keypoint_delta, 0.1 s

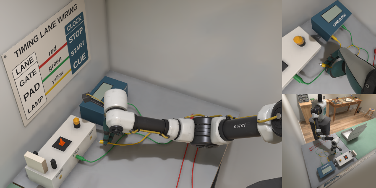R -118 995 821, -27 89 -36, 22 43 88, 5, tips 14 36 124, 24 55 126, 6 56 125, -10 42 56, -22 42 51. Base. Camera 1052, 0 68 73, 100 -1 0

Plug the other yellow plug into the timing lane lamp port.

R496514512484494502490492488t502518493i497488496m500492496r500499501l500500500 B500500500
